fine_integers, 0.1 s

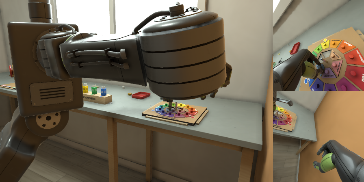R 427 -310 221, 1 0 -100, 100 0 1, 13, tips 15 27 124, 15 67 125, 7 44 74, -10 40 66, -22 39 60. L 625 105 31, -1 1 -100, -62 -78 0, 1, tips 15 -35 124, 16 -58 126, 7 -44 67, -10 -42 59, -21 -40 54. Base. Camera -50 -714 372, 48 84 -23, 87 -50 0
42657,-30992,22128,22130,22205,76,1313,1505,2714,12405,1535,6667,12547,665,4388,7422,-977,4044,6572,-2165,3851,5961,62509,10531,3125,-29595,10372,153,62,1493,-3531,12427,1632,-5791,12562,668,-4394,6694,-992,-4192,5926,-2119,-4043,5385,0,0,0

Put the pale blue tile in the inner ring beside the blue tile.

42658,-30986,22136,22119,22200,74,1283,1516,2698,12408,1520,6627,12515,661,4401,7428,-981,4038,6552,-2132,3841,5912,62496,10551,3109,-29596,10363,168,0,1494,-3630,12428,1633,-5692,12562,667,-4395,6708,-988,-4263,5957,-2075,-4046,5403,-5,1,0
